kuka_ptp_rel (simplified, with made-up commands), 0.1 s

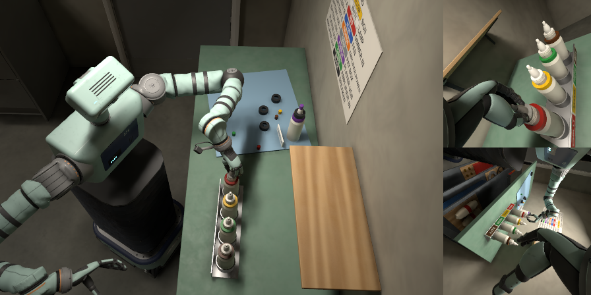R joints -30 78 53 122 146 -59 -94, 406 -378 247, 84 9 -53, -10 99 0, 81, tips 13 -10 103, 18 89 104, 3 90 105. L joints 81 63 -50 124 97 -108 101, 492 139 197, 0 0 -100, -99 14 0, 13, tips 13 -26 105, 20 -52 105, 5 -52 105. Torso joints 203. Base. Camera 792 -420 1306, -29 47 -83, 85 53 0

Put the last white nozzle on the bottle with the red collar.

L: PTP_REL {A1 -0.09, A2 -0.07, A3 -0.06, A4 -0.02, A5 -0.18, A6 0.07, A7 -0.02}
L: GRIP(0.4)
